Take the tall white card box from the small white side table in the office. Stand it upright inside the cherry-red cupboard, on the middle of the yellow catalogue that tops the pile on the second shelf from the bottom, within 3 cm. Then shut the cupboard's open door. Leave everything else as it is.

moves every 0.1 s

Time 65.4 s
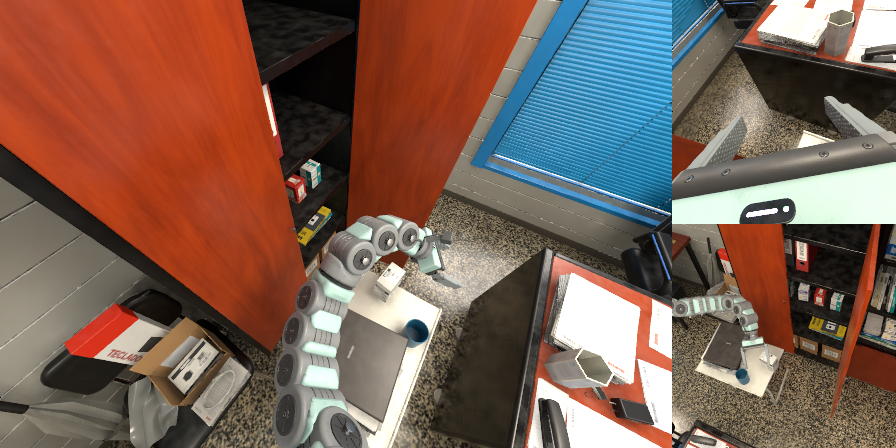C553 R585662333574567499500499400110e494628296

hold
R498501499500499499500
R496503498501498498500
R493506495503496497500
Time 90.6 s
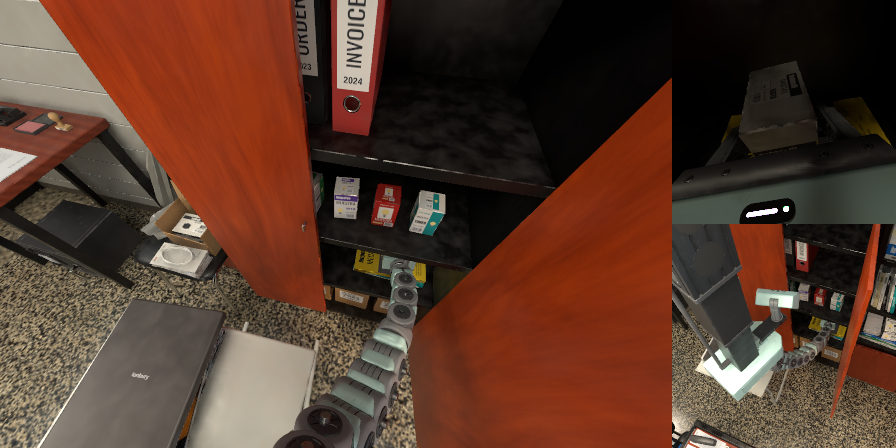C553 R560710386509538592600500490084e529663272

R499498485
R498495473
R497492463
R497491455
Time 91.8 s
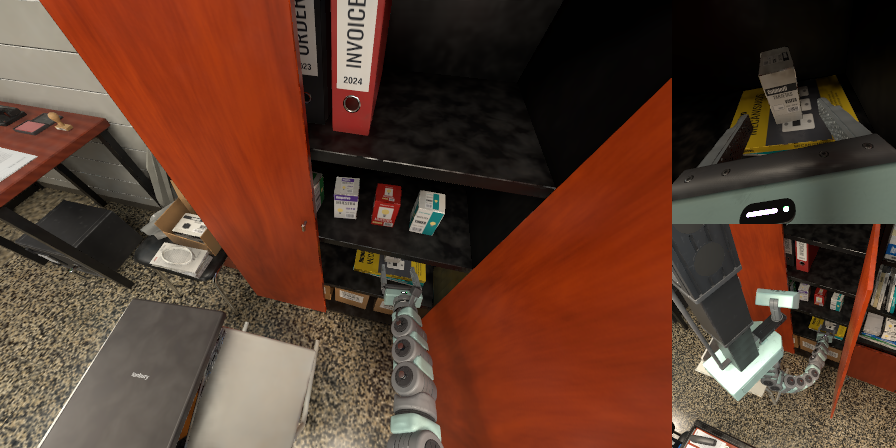C553 R557703352509539592599500490092e539659232

hold
hold
B496498500
B487495498
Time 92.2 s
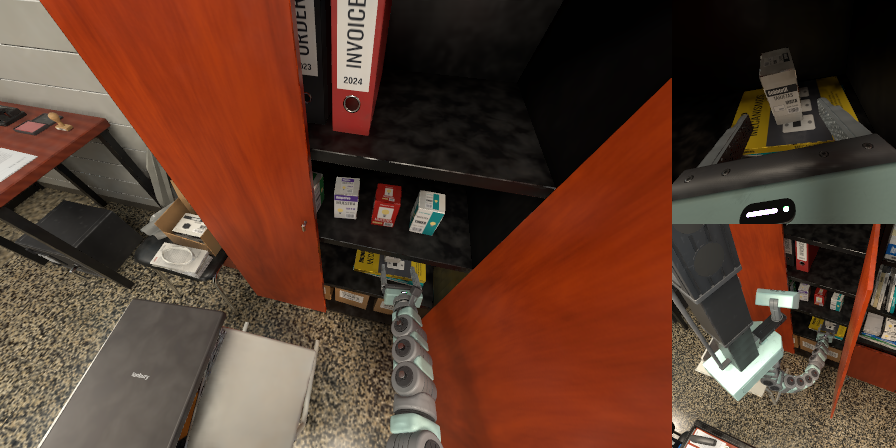C553 R557703352509538592600500490092e539659232

B474490494
B461486491
B451482490
B446480489
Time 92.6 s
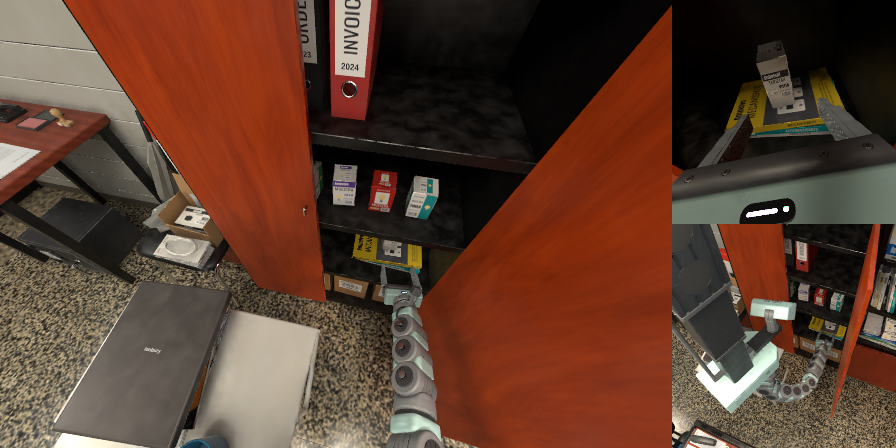C553 R557703352509538592600500490092e539659232

B445480489
B447481489
B453483490
B462486492
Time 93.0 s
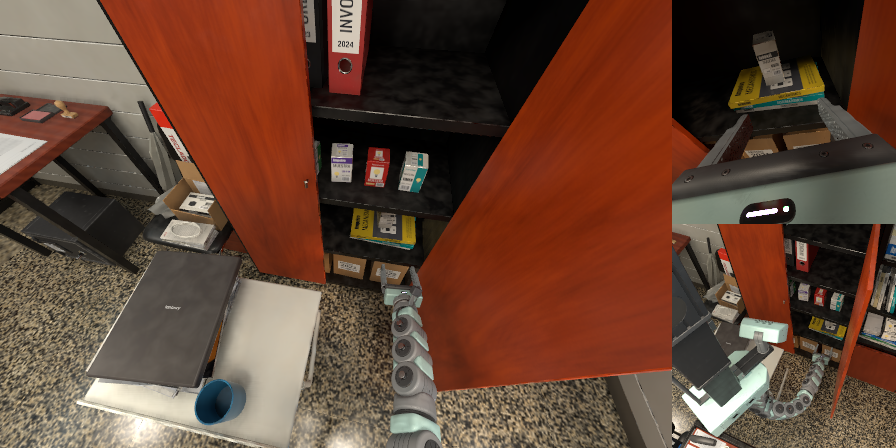C554 R557703352509538592600500490092e539659232

B475490495
B489496498
hold
hold
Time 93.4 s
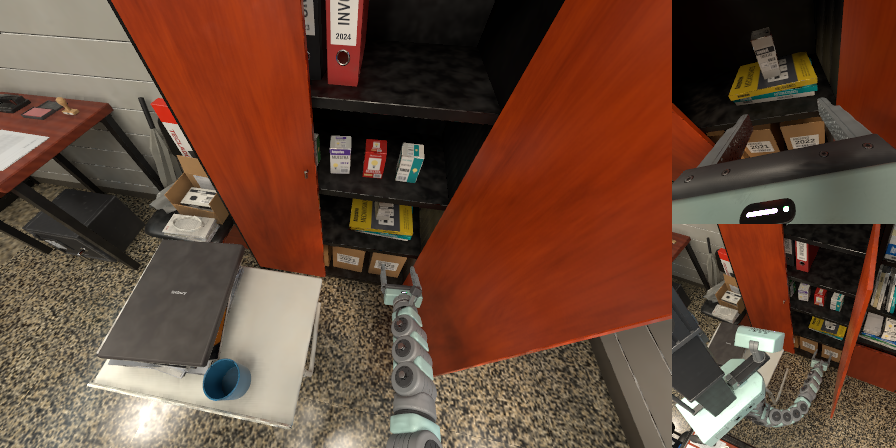C554 R557703352509538592600500490092e539659232

hold
hold
hold
hold
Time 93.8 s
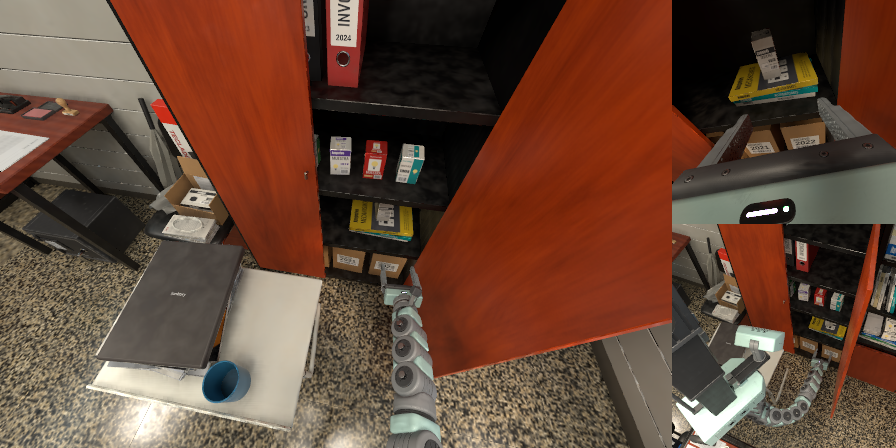C553 R557703352509538592600500490092e539659232

R500499500
R500493500e500493500
R500485500e500485500
R500477500e502476500
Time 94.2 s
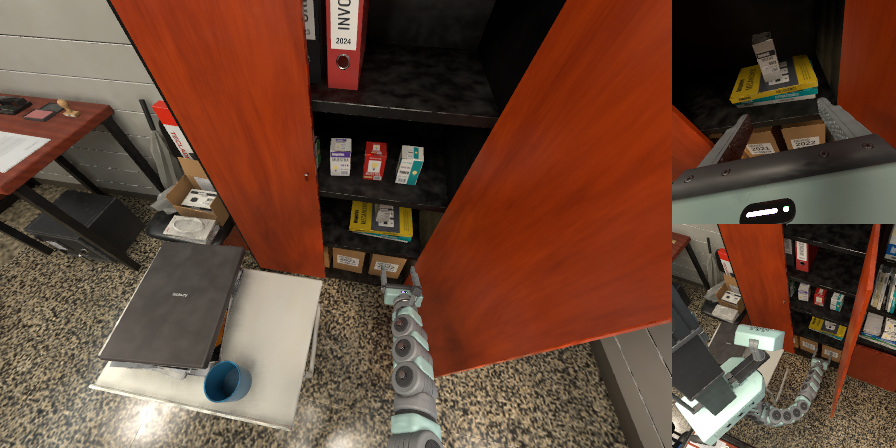C554 R557703352509538592600500490092e539659232

R500473500e504470500
R500473500e503471500
R500475501e500476500
R500477501e499479500
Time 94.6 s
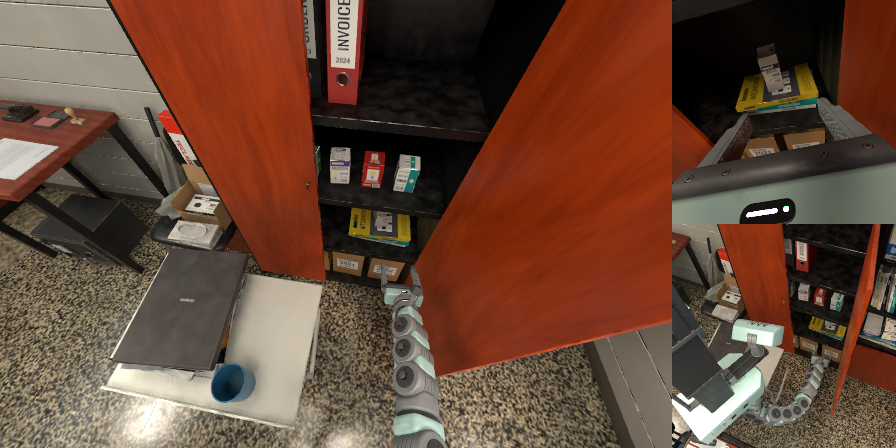C553 R557702352509538592600500490092e540657232

R500481500e497483500
R500488500e495491500
Re496497500
hold
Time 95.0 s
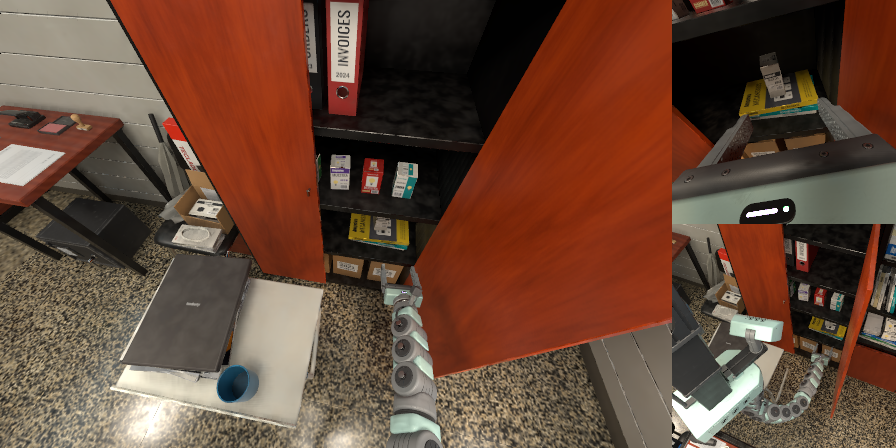C553 R557703352509538592600500490092e539659232

hold
hold
hold
R501499493500499500460
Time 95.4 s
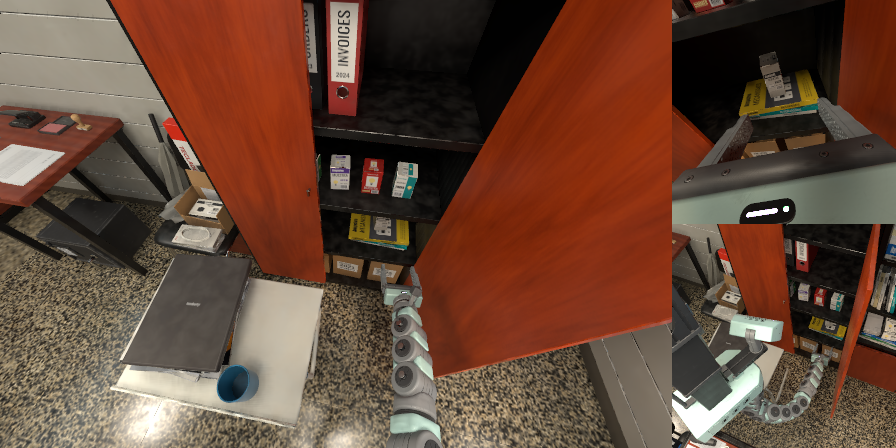C553 R557703352509538592600500490092e539659232

R502498485499498500460
R504496471498497500460
R505494461498496499500
R506492451498495499500
